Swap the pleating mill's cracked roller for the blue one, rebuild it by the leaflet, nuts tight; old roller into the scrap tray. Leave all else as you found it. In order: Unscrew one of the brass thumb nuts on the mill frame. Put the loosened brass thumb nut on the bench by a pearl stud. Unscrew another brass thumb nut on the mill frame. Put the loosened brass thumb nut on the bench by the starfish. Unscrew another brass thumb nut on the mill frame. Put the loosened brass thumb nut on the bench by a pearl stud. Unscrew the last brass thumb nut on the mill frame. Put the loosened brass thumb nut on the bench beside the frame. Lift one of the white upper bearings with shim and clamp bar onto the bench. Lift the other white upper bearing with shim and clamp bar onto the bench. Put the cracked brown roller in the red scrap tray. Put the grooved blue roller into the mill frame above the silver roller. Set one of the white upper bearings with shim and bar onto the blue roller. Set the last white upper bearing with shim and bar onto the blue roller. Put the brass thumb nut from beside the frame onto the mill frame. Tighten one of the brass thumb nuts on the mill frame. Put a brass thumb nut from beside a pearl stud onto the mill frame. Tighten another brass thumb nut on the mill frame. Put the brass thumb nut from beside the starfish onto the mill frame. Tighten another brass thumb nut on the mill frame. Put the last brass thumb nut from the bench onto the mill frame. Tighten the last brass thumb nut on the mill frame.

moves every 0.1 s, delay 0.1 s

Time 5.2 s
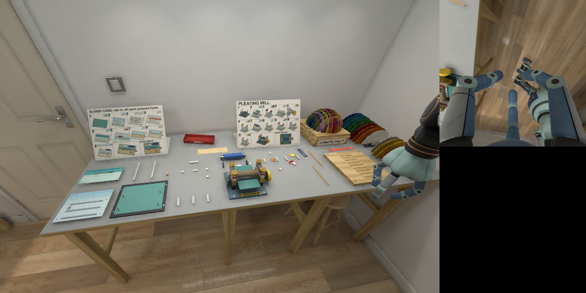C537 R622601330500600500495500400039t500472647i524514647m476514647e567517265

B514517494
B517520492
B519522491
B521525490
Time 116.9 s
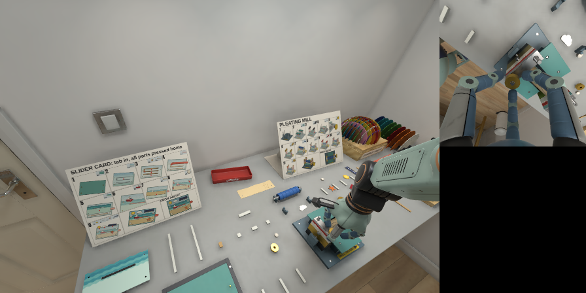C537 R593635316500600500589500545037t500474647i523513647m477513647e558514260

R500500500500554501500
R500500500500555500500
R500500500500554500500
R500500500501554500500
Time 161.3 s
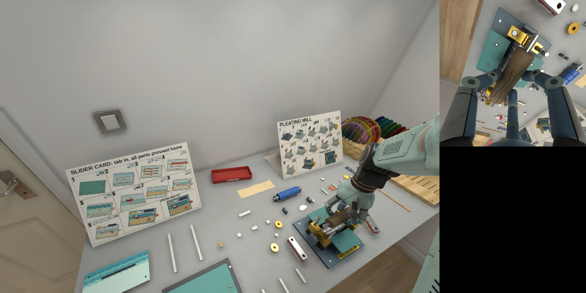C537 R605632331500600500460500592038t500470650i522513646m477513647e566519271

R500490500
hold
hold
hold
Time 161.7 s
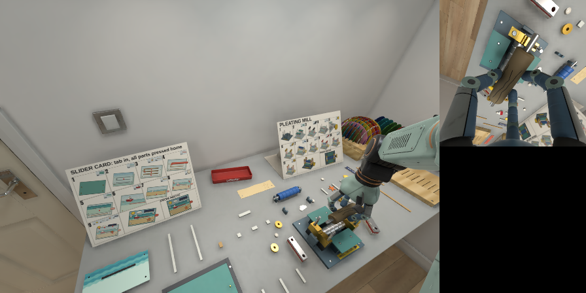C537 R605627331500600500460500592038t500470650i522513646m477513647e564518269

R497493503
R491486507
R480486517500501500500
R469490526501502500500
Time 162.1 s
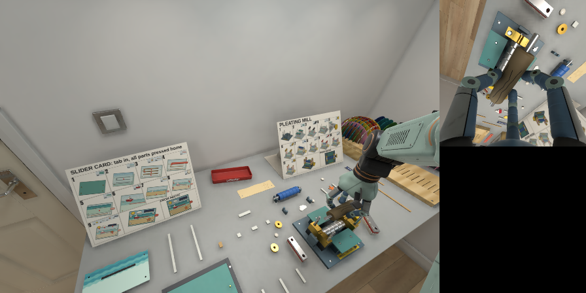C537 R602624333500600500461500592038t500470650i522513646m477513647e563518268

R463495533501502500500
R460498535501503500500
R459500535501504501500
R459500535501504501500
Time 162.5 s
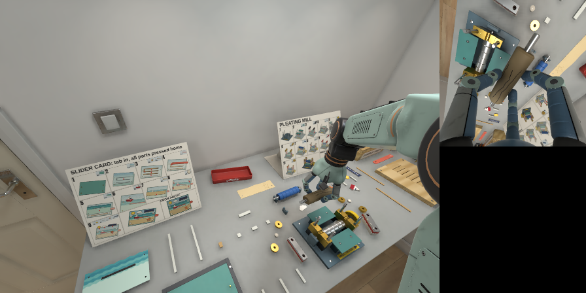C537 R586622347500600501465499594038t500470650i522513646m477513647e560519272

R459500535501503501500
R459499535501503501500
R460499535501503501500
R460500535501503501500
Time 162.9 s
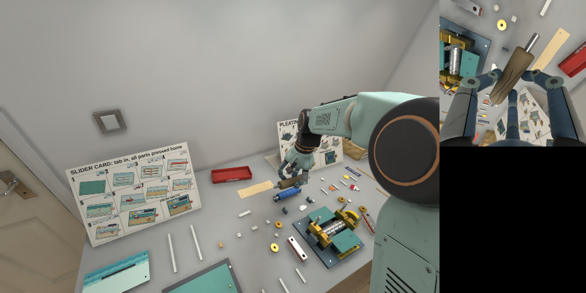C537 R568622362500600501469499595038t500470650i522513646m477513647e557524281

R460500535502504501500
R460499534502504500500
R460499534501503500500
R460500535501503501500
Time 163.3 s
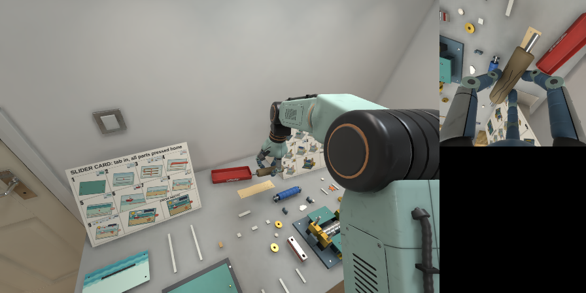C537 R550622378500600502475498597038t500470650i522513646m477513647e552532292

R460500535502504501500
R460500534502504501500
R459500535501503501500
R460501535501503501500
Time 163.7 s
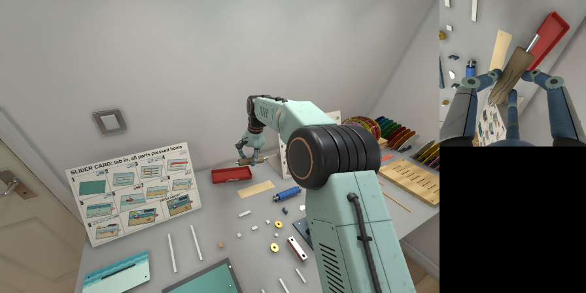C537 R533622393500600503480497598038t500470650i522512646m477513647e545544304

R463507532502503501500
R469515527
R478529519501501500500
R488542512
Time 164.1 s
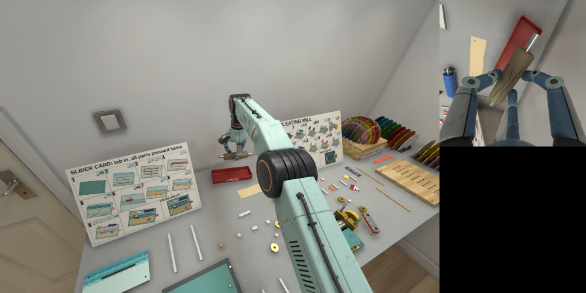C537 R518627405499600504483496599038t500470650i522513646m478513647e537567317

R495545506
R498543502
R500534500
R500523500
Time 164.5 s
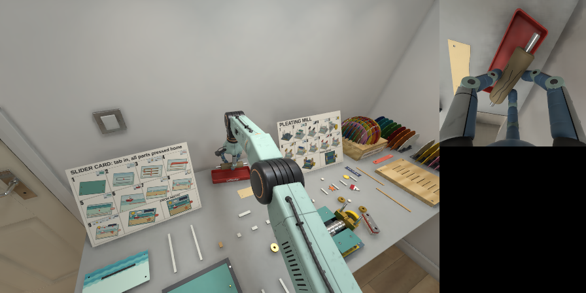C537 R516646407500600504484496599038t500470650i522512646m478513647e534577320

R500510500
hold
R500499500
hold
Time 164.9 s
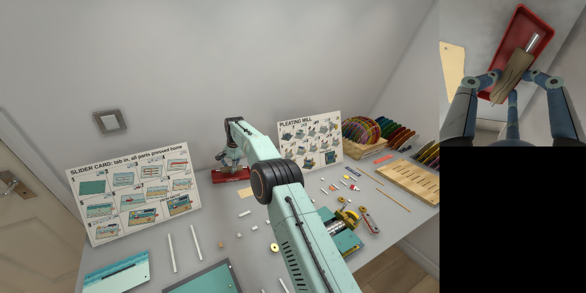C537 R516651408499600505484495599038t500470650i522512646m478513647e534578320

R500500500
R500504500
R501508500
R501512499
R501514499500501501500
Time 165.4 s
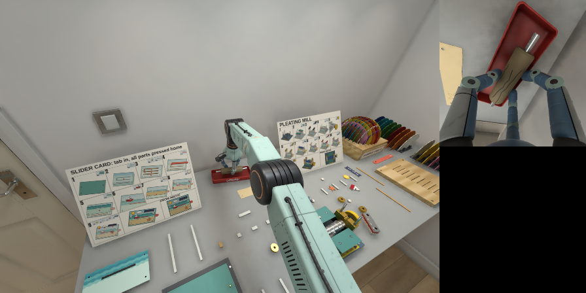C537 R516654407499600505484495599038t500470650i522512646m478513647e535579320

R500514500
R500512500
R500506500
hold
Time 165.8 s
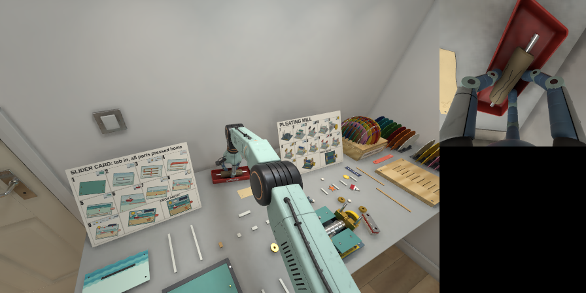C537 R516659407499600505485495599038t500470650i522512646m478513647e535580321

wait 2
Rt500505499i501500500m499500500
R500498500t500501500i500500501m500500501
R500492500t500498500i502501500m498501500
R500485500t500496500i503501500m497501500
R502477499t500489498i508504499m492504499
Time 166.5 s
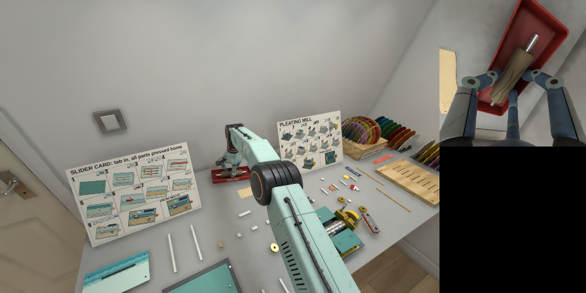C537 R516658407499600505485495599040t500469650i523514647m477514647e535579321

R506472497500499500500t500486497i514508500m486507500
R517475491500498499500t500492497i510506500m490505500
R530481485499497499500t500498498
R539489481499496500500t500502499m499501500
